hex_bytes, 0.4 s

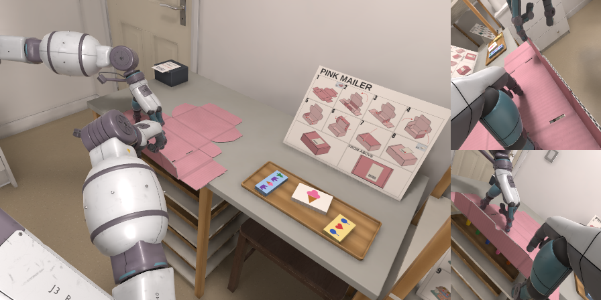R -165 566 694, 11 97 23, 37 -26 89, 51, tips 22 10 153, 22 106 155, 9 54 93. L -218 622 921, 5 100 6, -78 0 63, 82, tips 23 12 151, 22 -126 154, 9 -54 93. Base. Camera 641, 5 60 80, 100 -9 0

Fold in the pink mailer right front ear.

65A51F8568318CF4F293780080080080080080080080080080080080080080080070B8008008007F480A7FE800800800800800800
